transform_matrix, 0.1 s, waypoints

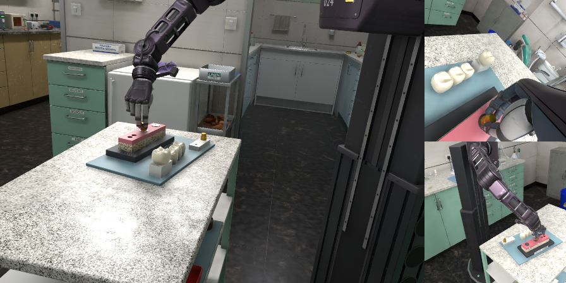R 438 -316 80, -1 -2 -100, 36 93 -2, 8, tips 12 28 104, 20 48 105, 5 50 105, -8 34 48, -18 34 43. Base. Camera 576 609 360, -32 -89 -32, -95 32 8
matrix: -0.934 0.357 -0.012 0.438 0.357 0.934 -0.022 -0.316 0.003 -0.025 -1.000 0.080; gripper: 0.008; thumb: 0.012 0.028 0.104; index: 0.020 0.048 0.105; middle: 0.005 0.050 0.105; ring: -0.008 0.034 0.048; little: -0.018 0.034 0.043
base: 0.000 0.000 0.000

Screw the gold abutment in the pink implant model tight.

matrix: -0.635 0.773 -0.012 0.438 0.773 0.634 -0.015 -0.316 -0.004 -0.019 -1.000 0.079; gripper: 0.000; thumb: 0.015 0.043 0.099; index: 0.018 0.041 0.102; middle: 0.004 0.042 0.102
base: 0.001 0.000 0.000
